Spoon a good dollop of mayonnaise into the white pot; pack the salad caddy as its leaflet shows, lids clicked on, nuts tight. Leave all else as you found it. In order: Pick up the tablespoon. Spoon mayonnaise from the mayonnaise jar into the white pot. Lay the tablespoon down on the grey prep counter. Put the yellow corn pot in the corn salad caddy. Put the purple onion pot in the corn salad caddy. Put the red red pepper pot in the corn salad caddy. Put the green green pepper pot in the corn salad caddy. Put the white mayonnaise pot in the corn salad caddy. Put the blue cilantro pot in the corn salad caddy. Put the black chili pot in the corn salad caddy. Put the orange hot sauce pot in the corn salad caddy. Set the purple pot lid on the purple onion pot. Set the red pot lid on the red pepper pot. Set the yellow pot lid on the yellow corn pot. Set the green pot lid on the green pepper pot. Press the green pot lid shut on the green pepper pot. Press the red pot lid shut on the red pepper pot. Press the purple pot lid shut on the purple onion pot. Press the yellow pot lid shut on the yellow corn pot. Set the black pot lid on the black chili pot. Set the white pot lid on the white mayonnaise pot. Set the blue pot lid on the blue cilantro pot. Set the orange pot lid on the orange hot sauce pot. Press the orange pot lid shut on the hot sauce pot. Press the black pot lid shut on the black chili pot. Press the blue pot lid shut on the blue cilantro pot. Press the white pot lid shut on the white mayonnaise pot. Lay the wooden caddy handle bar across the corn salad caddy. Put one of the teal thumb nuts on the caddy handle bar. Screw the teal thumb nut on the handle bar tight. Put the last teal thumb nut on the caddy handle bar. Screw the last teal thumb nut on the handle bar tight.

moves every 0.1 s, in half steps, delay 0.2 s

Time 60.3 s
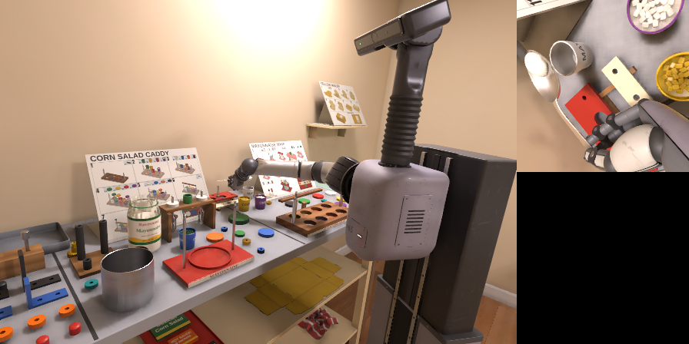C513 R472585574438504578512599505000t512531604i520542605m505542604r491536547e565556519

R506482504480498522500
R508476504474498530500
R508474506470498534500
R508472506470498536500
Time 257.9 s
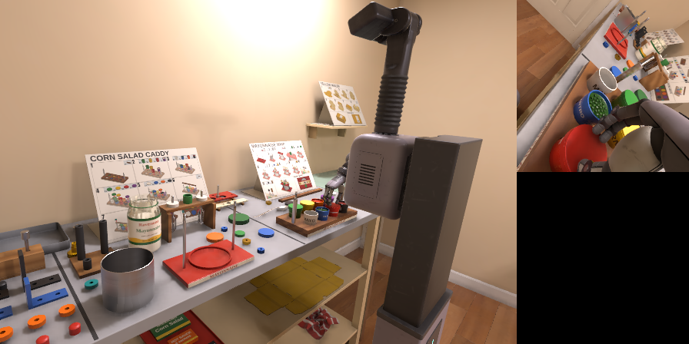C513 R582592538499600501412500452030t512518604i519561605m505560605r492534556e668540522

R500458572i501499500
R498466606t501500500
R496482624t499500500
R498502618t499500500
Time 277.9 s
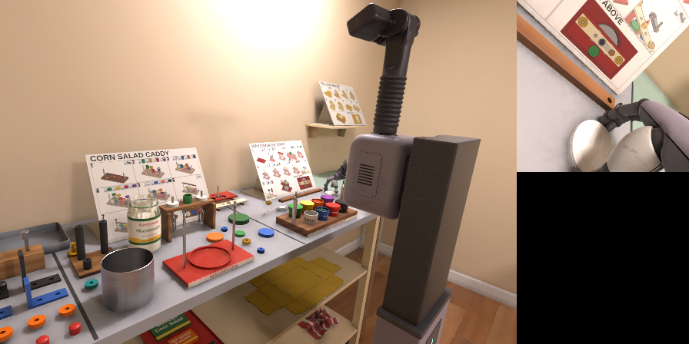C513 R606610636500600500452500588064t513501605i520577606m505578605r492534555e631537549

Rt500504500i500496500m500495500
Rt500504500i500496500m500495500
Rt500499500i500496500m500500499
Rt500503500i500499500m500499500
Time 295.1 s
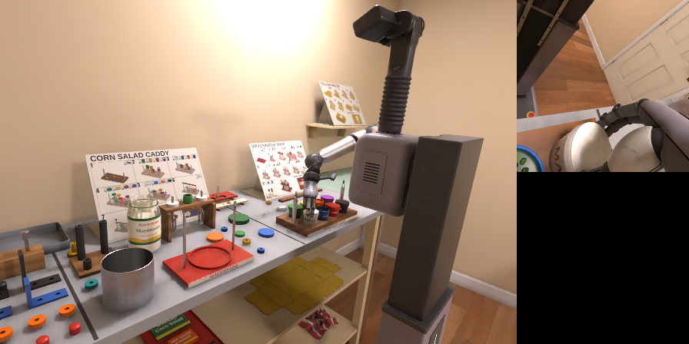C513 R555595512501600501476501403052t513502605i520567605m505567605r492537547e621521556

hold
hold
hold
hold
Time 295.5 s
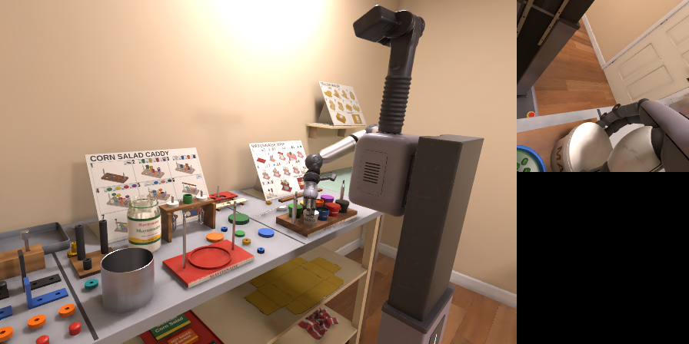C513 R555595512501600501476501403052t513502605i520567605m505567605r492537547e621521556

hold
hold
Rt500513500i499493499m500495499
Rt501500500i500499500m500499500
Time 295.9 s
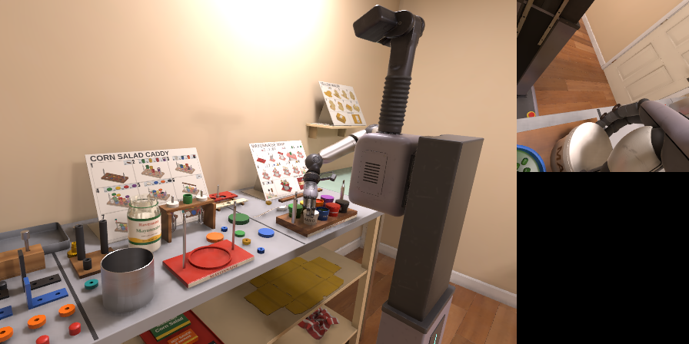C513 R555595512501600501476501403052t513502605i520567605m505567605r492537547e621522556

Rt500498500i500502500m500501500
Rt500498500i500503500m500503500
Rt500498500i500504500m500504500
Rt500493499i500511500m500512500r500499502
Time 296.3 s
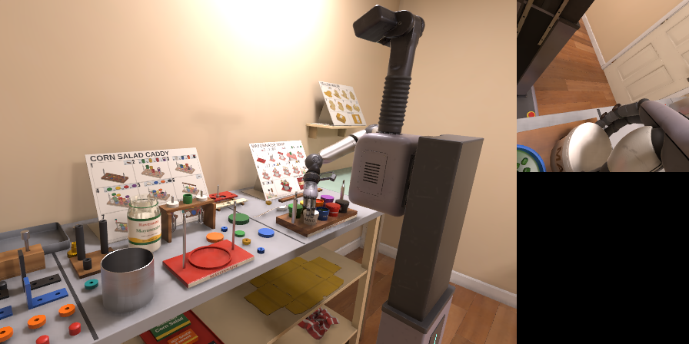C513 R555595512501600501476501403057t514499605i520568605m505568605r492537547e621522556

Ri500512500m500513500r500498505
Rt499497500i500510500r500498506
Rt499502501r500499505
Rt499504501r500499503
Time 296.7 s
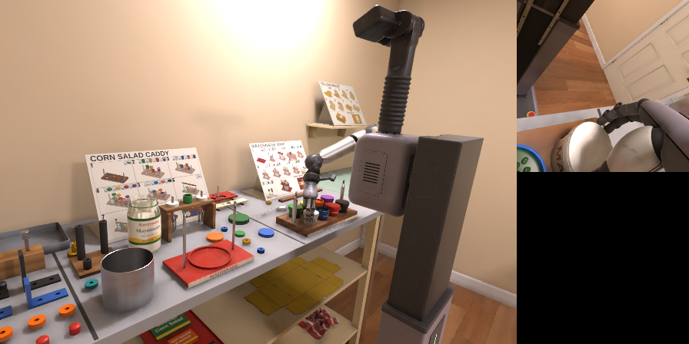C513 R555595512501600501476501403075t513492604i520580605m505580605r492535550e621522556

R498486498r500500502
R498462498t500502500
R498426498r500500501
R498394496e528466492
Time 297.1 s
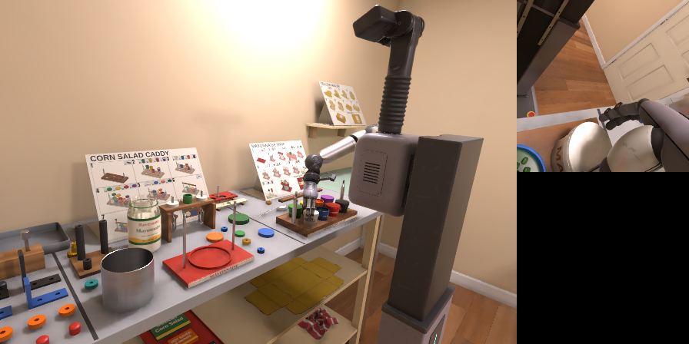C513 R555593512501600501476501403074t512496605i520583605m505582605r492534555e621521556

R486376496
R462376494500498498500
R430406490500494498500
R396454486500492500500
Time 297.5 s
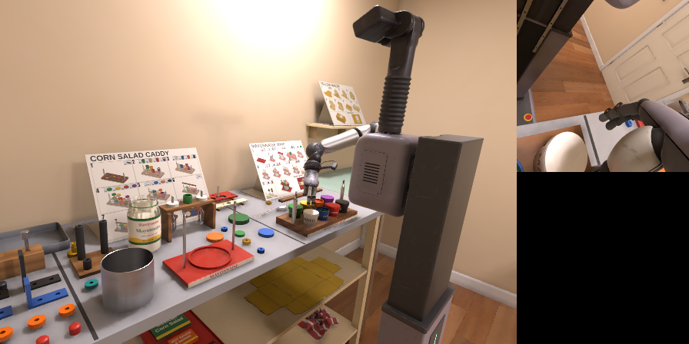C513 R553576512501600501476501403074t513496605i520583605m505582605r492534555e624514555

R374502484500490500500
R366538484500488500500
R370560478500488502500
R380576470500486502500e368552470
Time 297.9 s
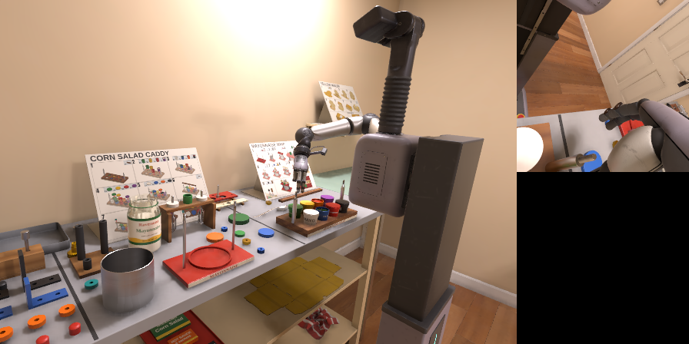C513 R535572510502600501481501402074t513496605i520583605m505582605r492534555e605511553

R398590456500484502500
R422602444500482502500
R446600442500482502500
R466586446500484502500
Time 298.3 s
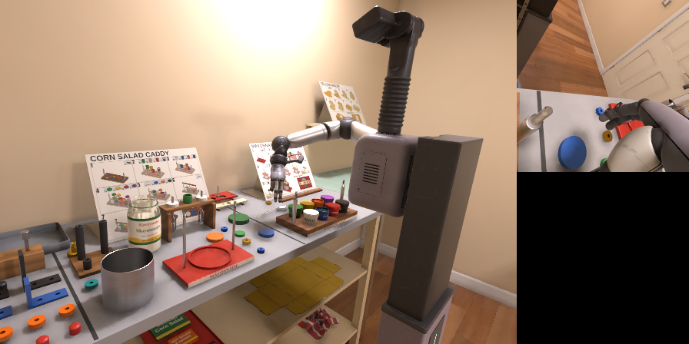C513 R519583506502600500488501401074t513496605i520583605m505582605r492534555e584520548

R482560460500488502500
R492534476
hold
hold
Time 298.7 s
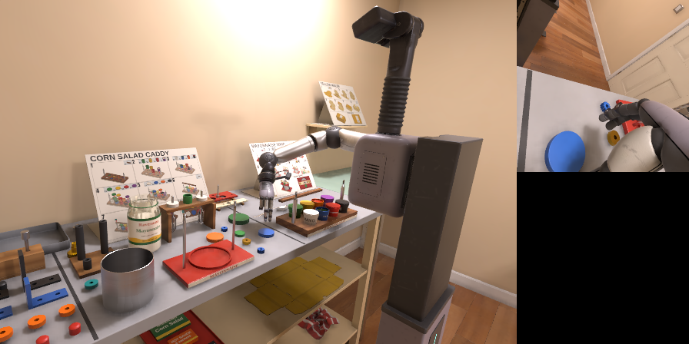C513 R513596498501600500497500400074t513496605i520583605m505582605r492534555e575527544

hold
hold
R502516498
R502534498500500502500
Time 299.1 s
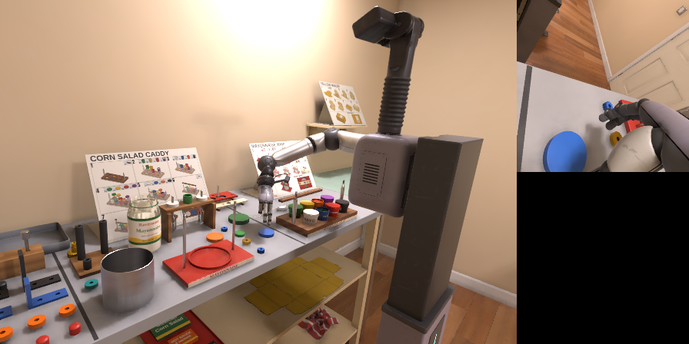C513 R513597498501600500497500400074t513496605i520583605m505582605r492534555e575527543

R502552498
R502560498
R502556498
R502548496
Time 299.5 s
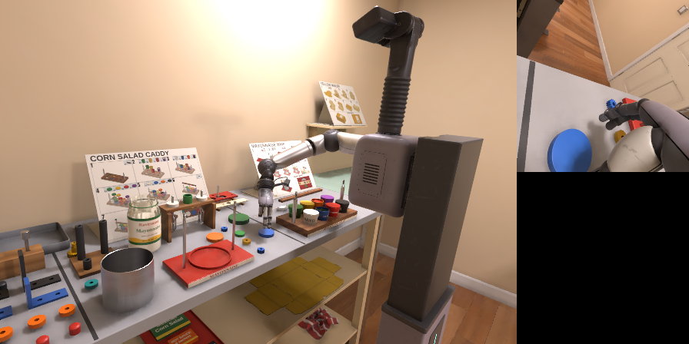C513 R513604498500600500497500400074t513496605i520583605m505582605r492534555e574531543

R500532498
hold
hold
hold
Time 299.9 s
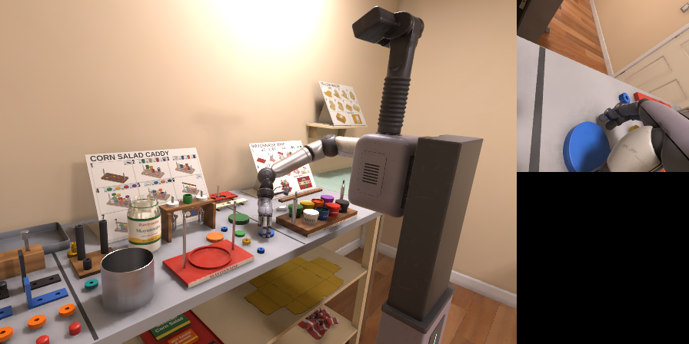C513 R513610497500600500497500400074t513496605i520583605m505582605r492534555e573535542

hold
Rt500503500i499496500m500496500
Rt500504500i499495500m500495500
Rt500504500i500495500m500495500
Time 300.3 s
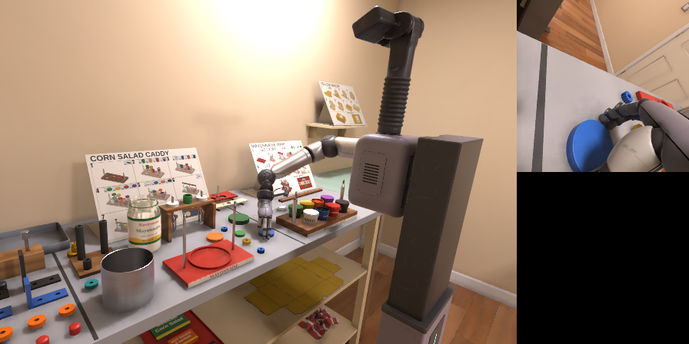C513 R513611498500600500497500400073t513496605i520583605m505582605r492534555e573535542

Rt500503500i500495500m500495500
Rt500503500i500495500m500495500
Rt500503500i500495500m500495500
Rt500503500i500495500m500495500
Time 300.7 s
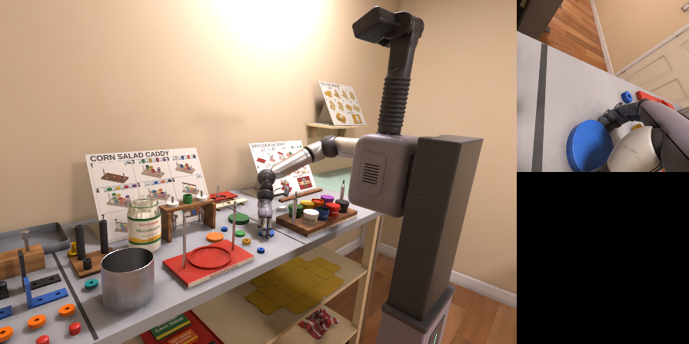C513 R513611498500600500497500400062t513501605i520576605m505576605r492534555e573535542

Rt500503500i500495500m500495500
Rt500499500i500499500m500495500
Rt500504500i500498500m500498500
Rt500516500i500494500m500495499r500500498
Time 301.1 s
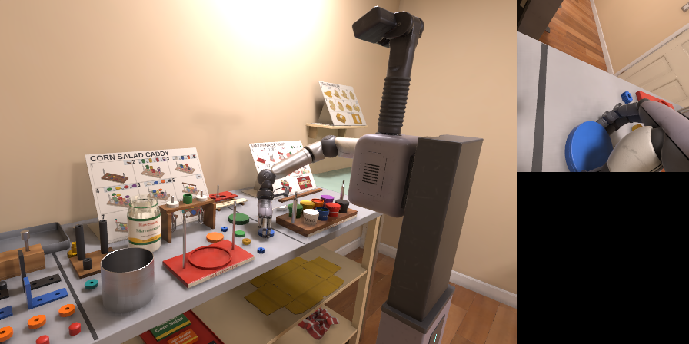C513 R513611498500600500497500400056t513503605i520571605m505571605r492534555e573535542

Rt501526498i499489499m500491498
R502494498t501527497i499487499m500489498r500500497
R502472498t502527496i499486498m500487497e506494506
R500444498i499485498r500500498e512474510
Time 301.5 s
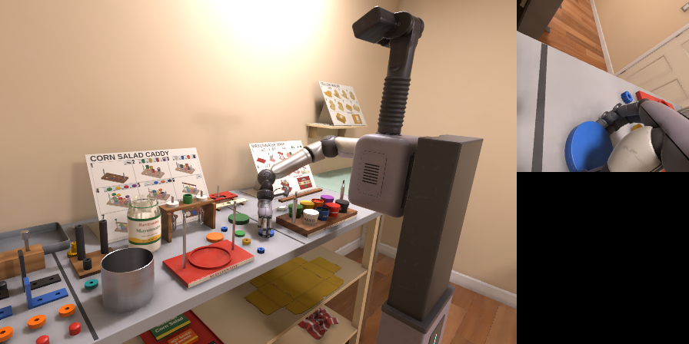C513 R513611498500600500497500400053t512505605i520571605m505570605r492534554e573535542

R500408498m500486497r500500498
R500380498m500487497r500500498
R502362498
R506354500r500500498
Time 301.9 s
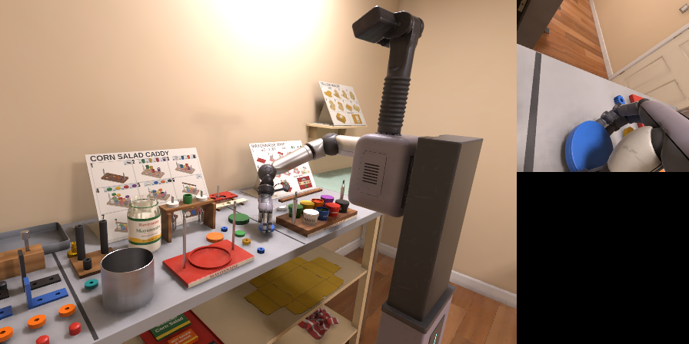C513 R513601498500600500497500400052t513505605i521570605m505570605r492534551e575528544

R518356506
R536362514e552434518
R566388530r500501498
R594418546
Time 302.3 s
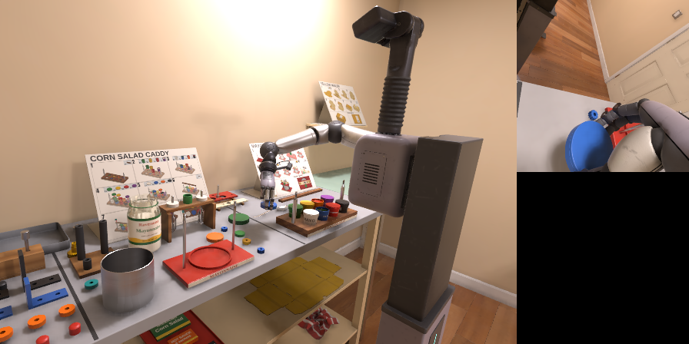C513 R515576499500600500497500400052t513505605i521570605m505570605r492534549e581516546

R616452558
R626476562
R630492564i498486498r500501499
R632500564e646516524
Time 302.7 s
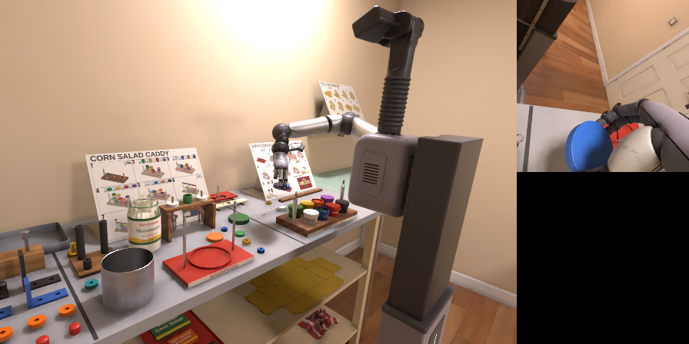C513 R529566506499600500497500400052t513505605i521570605m505570605r492535547e599510552

R632502566e648526514
R632510566
R624530562500500500500
R610558554
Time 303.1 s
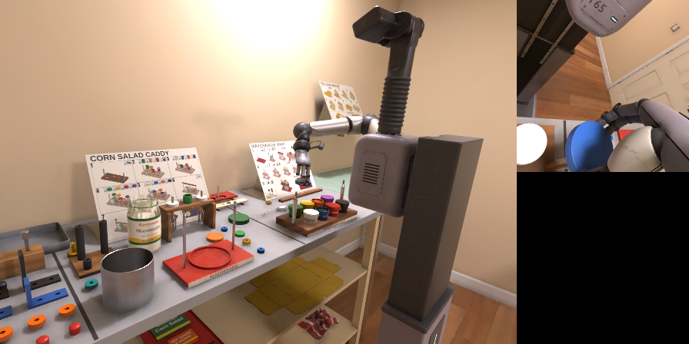C513 R550565516499600500497500400052t513505605i521570605m505570605r492536546e622514555

R582590540
R552612526500500498500
R526608512
R510590504
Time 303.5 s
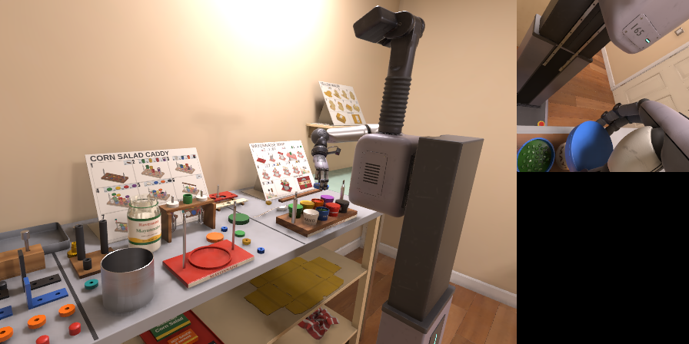C513 R567575525499600500497500400052t513505605i521570605m505570605r492536546e638521553

R502556500
hold
Rt503527496i498486498
hold
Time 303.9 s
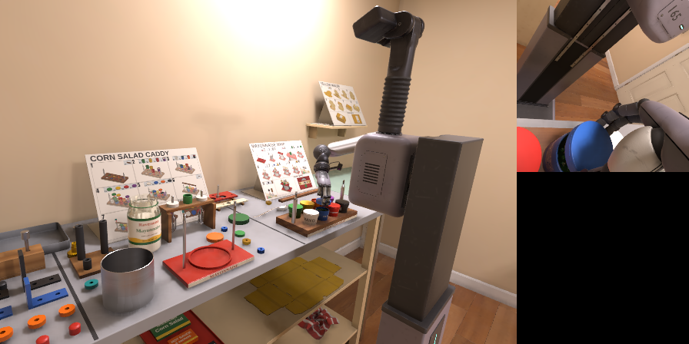C513 R569588526500600500497500400052t513505605i521570605m505570605r492536546e637524554

hold
R496508496500502498500
R494518494
R494524494
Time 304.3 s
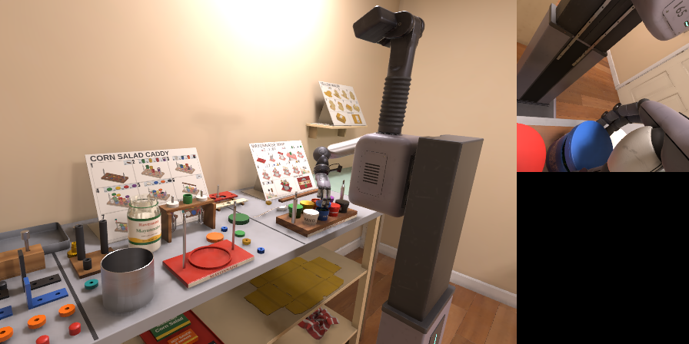C513 R569589526499600500497500400052t514505605i520570605m505570605r492536546e637524554

R496524494
R498522496
R498522496
hold
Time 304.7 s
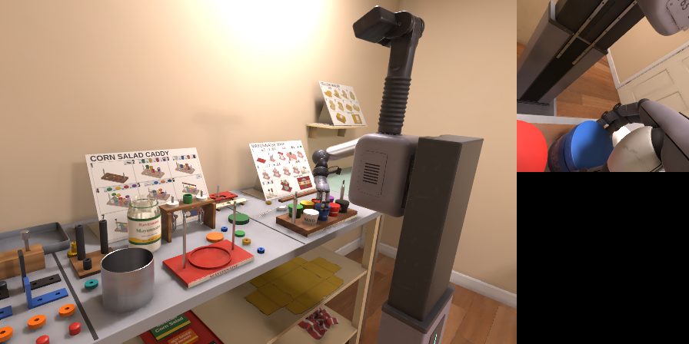C513 R569593526500600500496500400052t514505605i520570605m505570605r492536546e635525554

hold
Rt500527497m501488498
hold
hold
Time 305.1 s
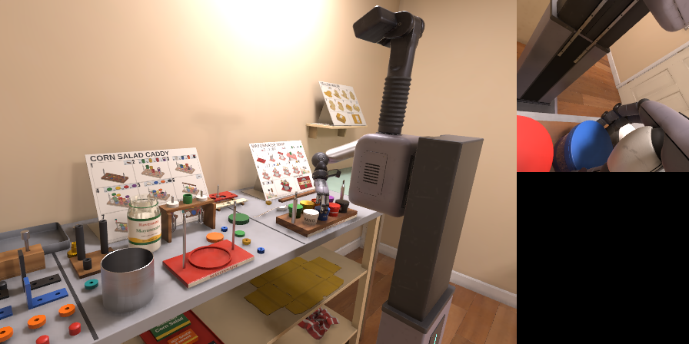C513 R569595525500600500496500400052t515505605i520570605m505569605r492536546e635525554

Rt500514499i499493500m500494499
Rt500501500i500501500m499500500
Rt500499500i500502500m499502500
Rt500498500i500503500m500503500
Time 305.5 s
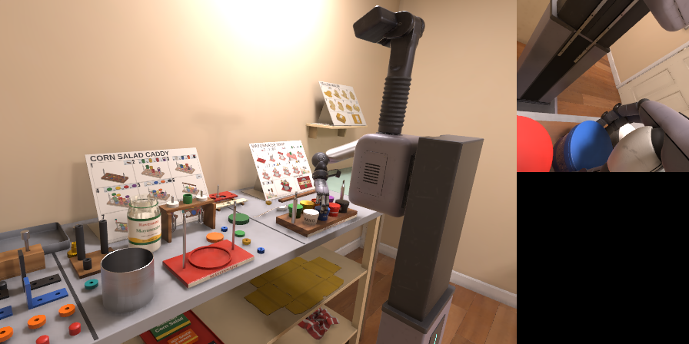C513 R569595525500600500496500400054t514504605i520570605m505570605r492536546e635525554

Rt500497500i500503500m500504500
Rt500493500i500509500m500509500r500499502
Rt499493500i500510500m500510500r500499504
Rt499496500r500499504
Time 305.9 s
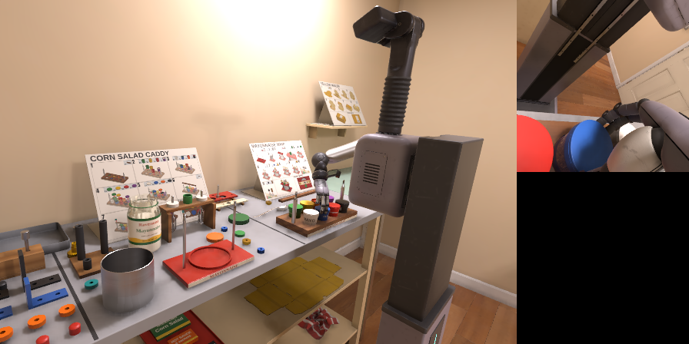C513 R568595525500600500496500400060t514501605i520574605m505573605r492536546e634525554

Rt499500500r500499505
Rt499501500r500499505
R500486498500502498500e506502498
R498460496r500500503e510494496
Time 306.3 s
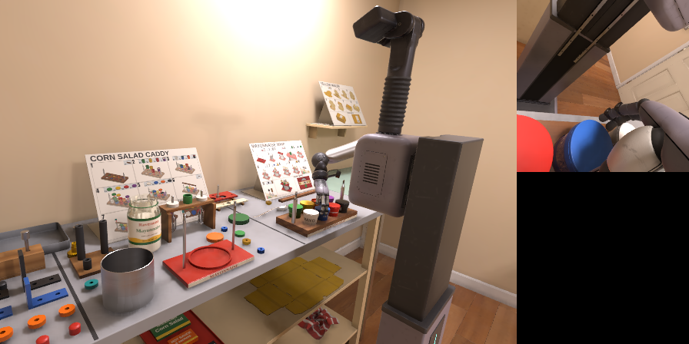C513 R568595525500600500496500400074t513496605i520583605m505582605r492534552e634525554

R490444474500510500500e514490496
R476442438500524500500
R460460402500538500500
R448480380500546500500
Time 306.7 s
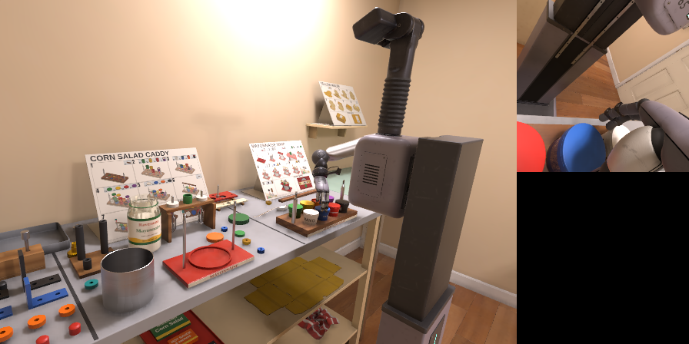C513 R567588522500600500491500400074t513496605i520583605m505582605r492534556e636524554

R432492378500548500500
R414500384498546500500
R394502402498542500500e366470504
R374502424498534502500e354474494
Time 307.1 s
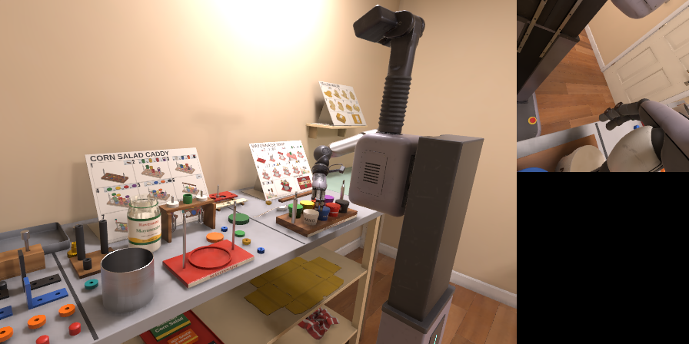C513 R559586506501600501469501405074t513496605i520583605m505582605r492534556e626519556

R360502444498528502500e354482484
R352502460498524502500e360490474
R348502466500520502500e364498464
R348502470500520502500e374506458
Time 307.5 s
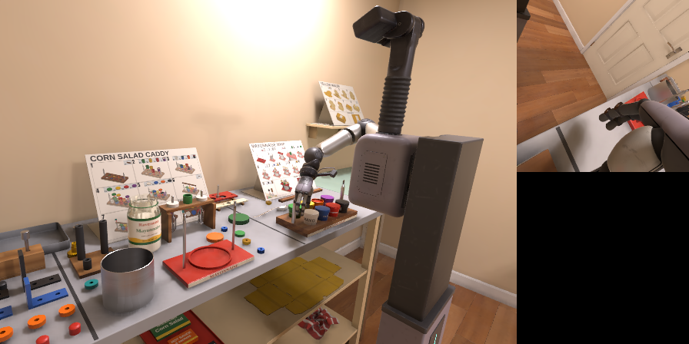C513 R540586495501600500452500412074t513496605i520583605m505582605r492534556e602516554

R346502470500518502500
R346502472500520502500
R346502472500520502500
R348502474500520502500
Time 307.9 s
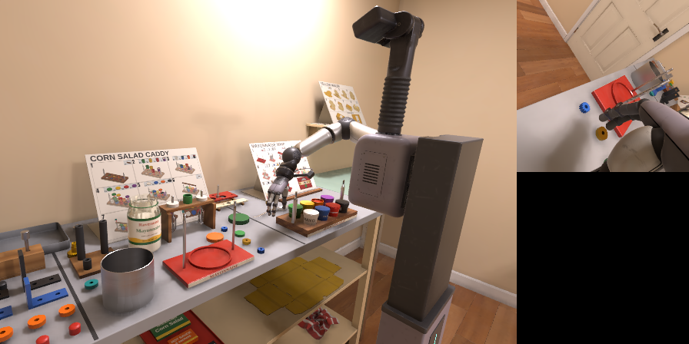C513 R515587490501600499443500418074t513496605i520583605m505582605r492534556e582517547

R348502474500518502500
R348502474502518502500
R352510474502518502500
R362526476502518502500
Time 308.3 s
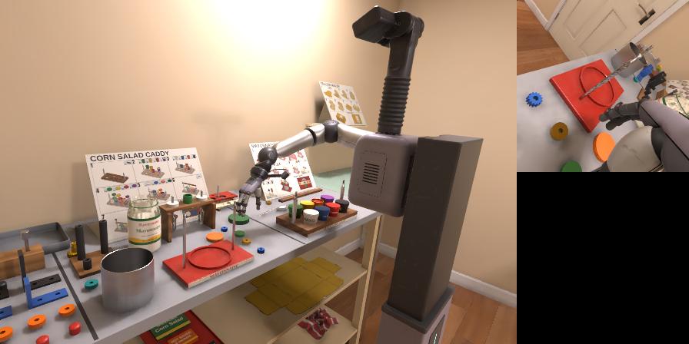C513 R491587486501600499434500424074t513496605i520583605m505582605r492534556e566522535

R390544480500514500500
R432558486
R468554494
R490536498502502502500
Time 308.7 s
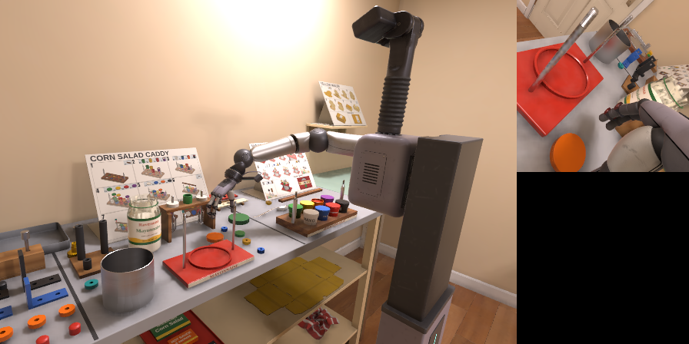C513 R469593482502600499428500431074t513496605i520583605m505582605r492534556e553532518

hold
hold
hold
R502500500
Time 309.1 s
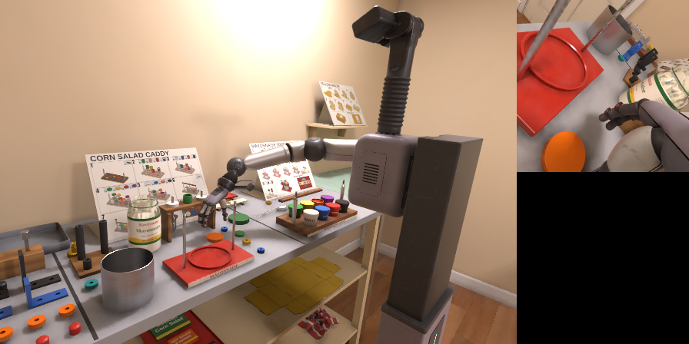C513 R468597482501600499427500432074t513496605i520583605m505582605r492534556e552535516

R502502500
R504516500e502518502
R504534498500500502500
R506550496
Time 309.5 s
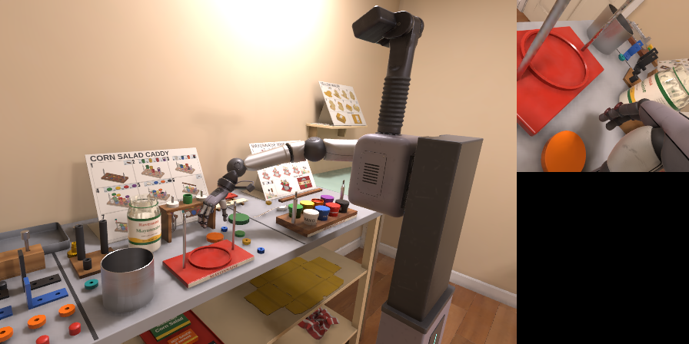C513 R468598482501600500427500431074t513496605i520583605m505582605r492534556e553535516

R506556496500498502500
R504554496
R502546498
R502530498
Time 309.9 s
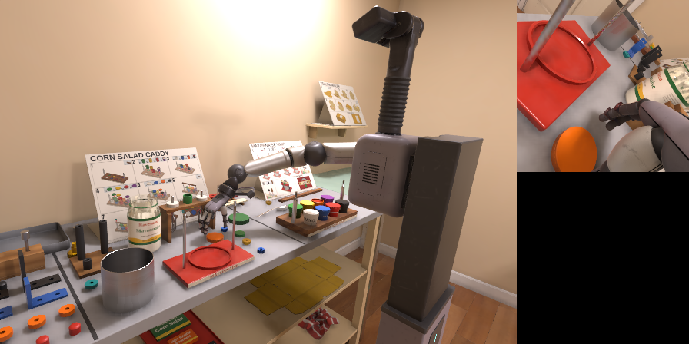C513 R468605482500600499427500431074t513496605i520583605m505582605r492534556e553541515

R502516500
hold
hold
hold
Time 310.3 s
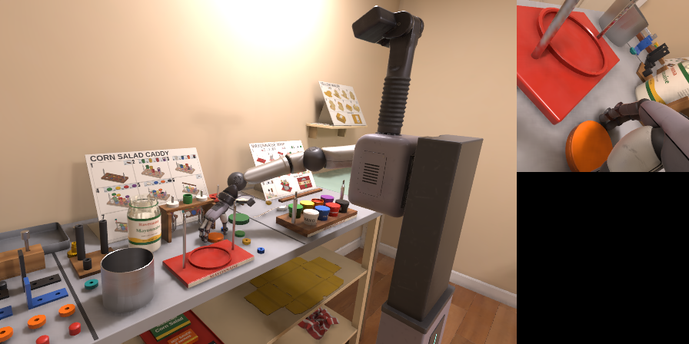C513 R469611482500600500428500431074t513496605i520583605m505582605r492534556e553544513

hold
hold
hold
R502498498
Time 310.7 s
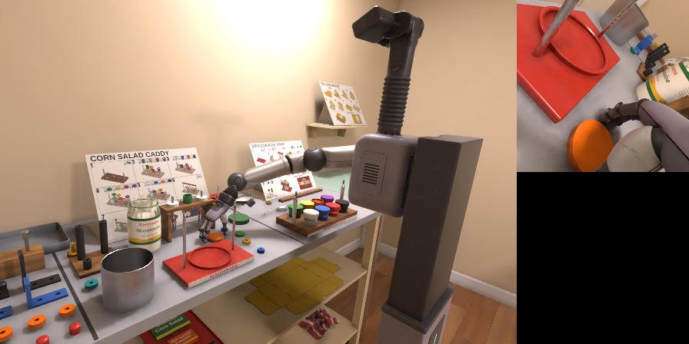C513 R469611482500600500428500431074t513496605i520583605m505582605r492534556e553544513

hold
hold
hold
Rt500504500i499495500m500495500
